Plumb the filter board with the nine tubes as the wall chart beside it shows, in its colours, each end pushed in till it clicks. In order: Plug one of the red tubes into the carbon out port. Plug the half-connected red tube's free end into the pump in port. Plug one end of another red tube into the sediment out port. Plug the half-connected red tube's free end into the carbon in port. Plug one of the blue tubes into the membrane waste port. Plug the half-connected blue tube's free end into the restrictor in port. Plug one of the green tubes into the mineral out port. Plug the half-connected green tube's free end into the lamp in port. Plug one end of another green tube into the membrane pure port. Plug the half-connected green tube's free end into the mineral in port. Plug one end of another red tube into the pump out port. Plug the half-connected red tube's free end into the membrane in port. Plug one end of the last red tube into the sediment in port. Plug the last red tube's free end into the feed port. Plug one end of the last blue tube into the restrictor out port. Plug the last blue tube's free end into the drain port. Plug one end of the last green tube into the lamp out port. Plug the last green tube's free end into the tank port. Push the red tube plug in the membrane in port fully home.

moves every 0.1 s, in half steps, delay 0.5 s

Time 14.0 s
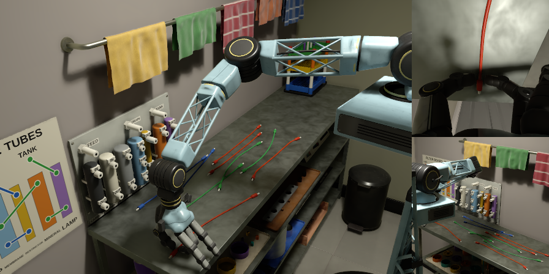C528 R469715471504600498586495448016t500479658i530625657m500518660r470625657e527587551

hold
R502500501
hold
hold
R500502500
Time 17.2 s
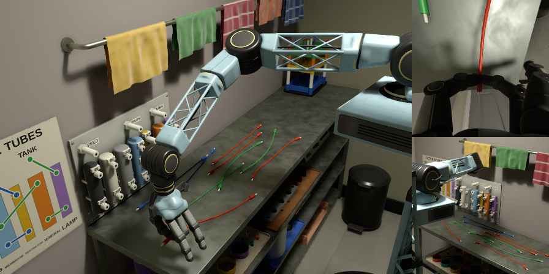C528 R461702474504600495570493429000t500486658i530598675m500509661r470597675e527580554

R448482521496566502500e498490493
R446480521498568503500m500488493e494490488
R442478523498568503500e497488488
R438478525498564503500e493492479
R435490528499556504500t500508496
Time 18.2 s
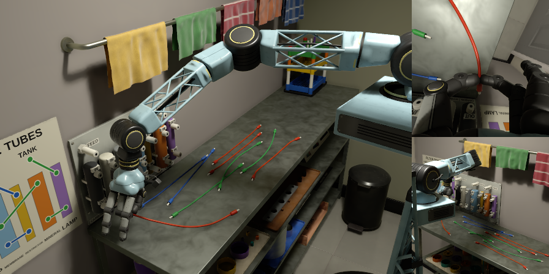C528 R429692487491599491455488412000t500487658i530595676m500508660r470595676e526578548

Rt500505498i500502499m500493496r500501499
Rt500504498i500496502m500494496r500496502
Rr500494503
Ri500496502r500495503
Ri500497502
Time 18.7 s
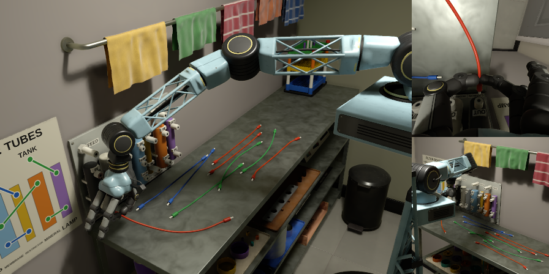C528 R421697491489599493444488418000t500486658i530607670m500509661r470607670e524583543

Ri500497502
Ri500496502r500498501
Rr500497501
hold
Ri500499501r500498501
hold
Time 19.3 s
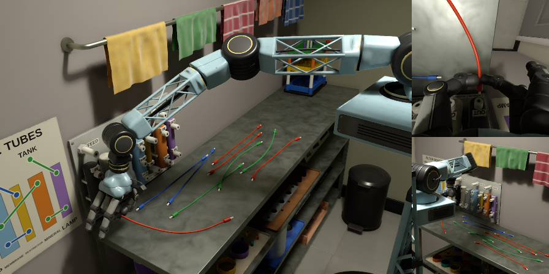C528 R421697491489599493444488418000t500486658i530603673m500509661r470602673e524583543

Ri500499500
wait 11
R492488504502508504500e502494504
R487478507505514506500
R491482505505510506500i500499501m500493496r500499500
hold
R495500504
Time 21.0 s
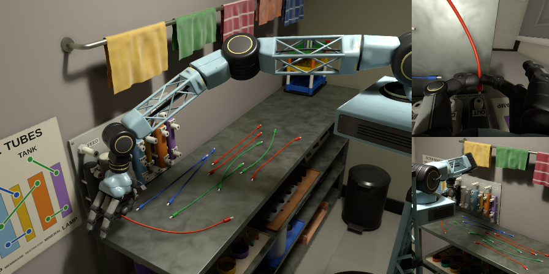C528 R421697491489599493444488418000t500486658i530598674m500509661r470598675e524583543

R492502507
R492504507
R492504507502502501500r500501500
R492502507502502504500
R491498505505500506500
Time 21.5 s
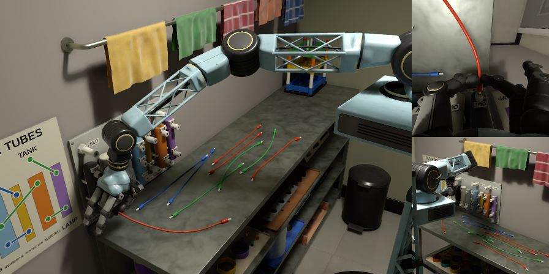C528 R419694493485599497439488421000t500486658i530597675m500509661r470597675e524580543

R489494507507500508500r500499500
R487494510505502509500i500503498m500494497r500502499
R486496512505502506500i500506497m500493496r500505497
R483496515t500505497
R483496515502500504500t500506497m500492495r500504498
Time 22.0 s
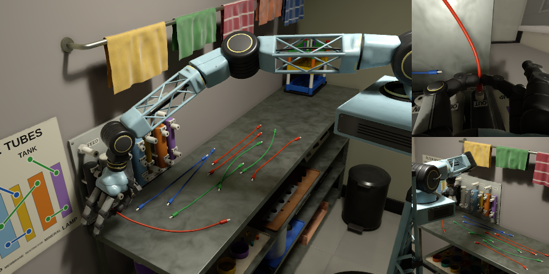C528 R417695494482598498439488421000t500486658i530597675m500509661r470598675e524580542

Rm500491495
R489496514502500501500t500507496m500490494
Rt500508496i500499500m500489494r500499501
R492496507i500498501m500488493r500497502
Ri500497502r500496502
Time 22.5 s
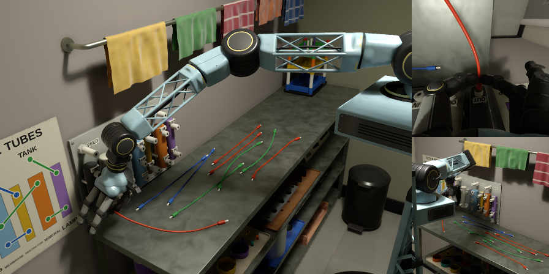C528 R415695494478597502439488422001t500485659i530603673m500509661r470603672e524579541

R499496504t500509495i500496502m500487492r500495502
R506496499i500495502r500495502
R506496499
hold
Ri500498501r500498501
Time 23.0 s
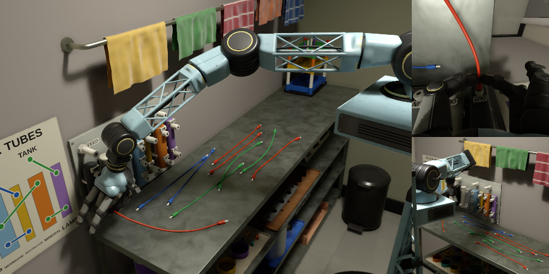C528 R415695495478597502439488422001t500485659i530601673m500509661r470601673e524579541

hold
hold
R501496498
R504496498
Rt500508495
hold
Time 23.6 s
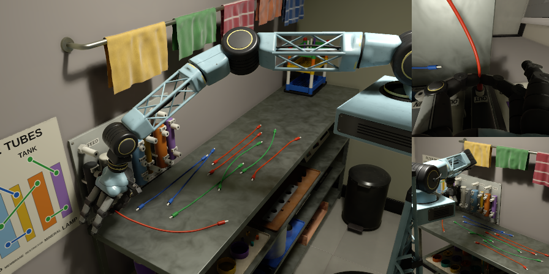C528 R415695495478597503439488422000t500486658i530595676m500509661r470596676e524578541

Rm500487492
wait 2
R501498498t500504496i500508496m500493494r500507497
R500498500t500498498i500520489m500503497r500517491
Rt500493500i500520488m500509499r500522487
R500496500t500493500i500516489m500510499
Ri500514489m500508501r500514489
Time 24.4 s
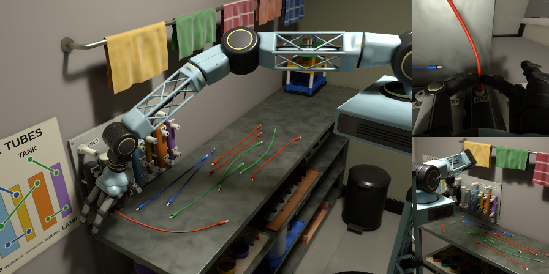C528 R415694495478597503439488422000t500487658i530595676m500508661r470595676e524577541

R503496500m500503501
R518480493500504500500t500499500e505478514
R538462487498510499500e509456525
R565462487497524498500r500501499e512438530
R588478495498540496500
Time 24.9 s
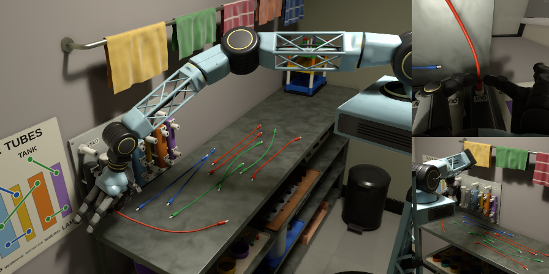C528 R415694495478597503439488422016t500480658i530621660m500519660r470621661e524577541

R598496500498554493500e512418501
R599510506496562492500e507406468
R599516509495568494500e505400441
R601518510493574492500e507402422
R600518512493578492500e510416422
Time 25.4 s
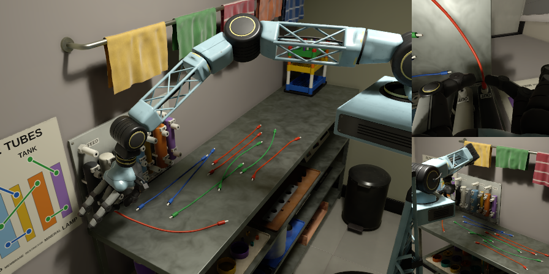C528 R428687493479598505426487434017t500479658i530624657m500519660r470624657e526564547

R596516514492580494500e510440447
R594516512491582495500e512456471
R596518514492582497500e512462479
R600518512492578497500e511464476
R604518510493576499500e514460468
